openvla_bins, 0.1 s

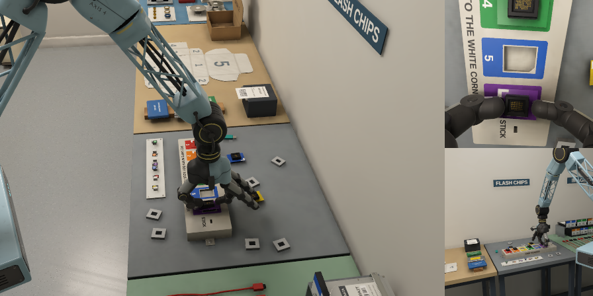R -35 158 1176, -1 78 62, 99 -8 11, 32, tips 0 -30 154, 30 122 159, 0 26 155, -30 122 159. Camera 899, 1 -78 -62

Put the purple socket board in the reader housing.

128 128 128 128 128 128 54 128 128 128 128 127 129 128 128 128 128 127 128
